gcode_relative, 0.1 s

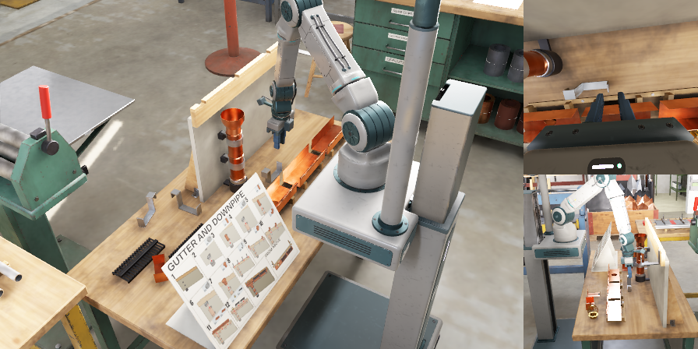R 459 -212 122, 7 0 -100, -2 -100 0, 26. Base. Camera -311 1072 1211, 43 -64 -64, -85 -53 -4

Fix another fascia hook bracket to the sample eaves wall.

G91 G1 X-0.4 Y1.8 Z-5.5
